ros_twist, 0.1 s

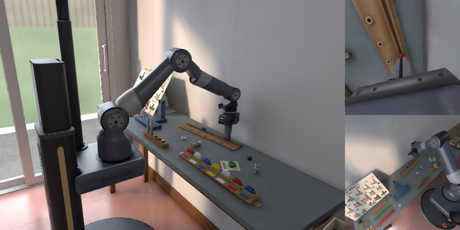R 631 -102 37, 0 0 -100, 99 12 0, 5. Base. Camera -295 -988 570, 52 79 -32, 84 -54 2

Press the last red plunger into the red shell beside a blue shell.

twist: {linear: {x: -0.024, y: -0.026, z: 0.081}, angular: {x: 0.00, y: 0.00, z: 0.00}}
gripper: {position: 0.000}
cmd_vel: {linear: {x: 0.000, y: 0.000}, angular: {z: 0.00}}
